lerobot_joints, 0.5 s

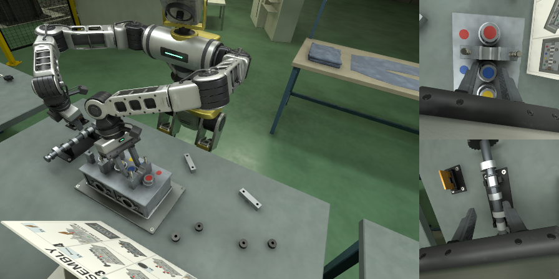R joints 92 45 -98 97 -86 103 -125, 411 -253 120, -26 -23 -94, 1 97 -24, 49. L joints 101 11 -109 82 -87 92 148, 479 76 134, 6 34 -94, 98 -18 0, 38. Torso joints 414. Base. Camera 788 447 681, -68 -27 -68, -44 89 9
{"right_j1.pos": 91.5, "right_j2.pos": 45.0, "right_j3.pos": -98.0, "right_j4.pos": 97.4, "right_j5.pos": -86.0, "right_j6.pos": 103.1, "right_j7.pos": -125.1, "right_grip.pos": 45, "left_j1.pos": 101.1, "left_j2.pos": 10.5, "left_j3.pos": -108.8, "left_j4.pos": 81.7, "left_j5.pos": -87.1, "left_j6.pos": 92.3, "left_j7.pos": 148.4, "left_grip.pos": 35, "t1.pos": 413.8, "forward.pos": 0.0, "left.pos": 0.0, "turn_left.pos": 0.0}

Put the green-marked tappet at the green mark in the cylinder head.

{"right_j1.pos": 89.9, "right_j2.pos": 48.3, "right_j3.pos": -95.3, "right_j4.pos": 91.3, "right_j5.pos": -79.8, "right_j6.pos": 100.9, "right_j7.pos": -92.6, "right_grip.pos": 45, "left_j1.pos": 109.5, "left_j2.pos": 18.4, "left_j3.pos": -105.2, "left_j4.pos": 85.5, "left_j5.pos": -84.0, "left_j6.pos": 98.7, "left_j7.pos": 140.5, "left_grip.pos": 35, "t1.pos": 413.7, "forward.pos": 0.0, "left.pos": -0.1, "turn_left.pos": 0.0}
